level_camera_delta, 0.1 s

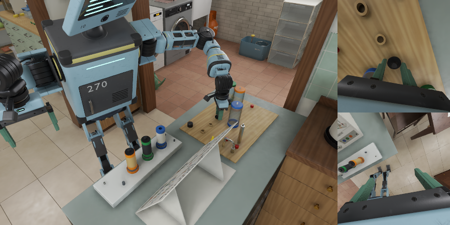R -409 466 486, 0 100 0, -83 0 -56, 110. L 257 793 953, 1 100 1, -7 -1 100, 38. Base. Camera 1650, -1 63 78, 100 2 0

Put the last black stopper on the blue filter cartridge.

R500500500 L499500501500500500468 B500500500
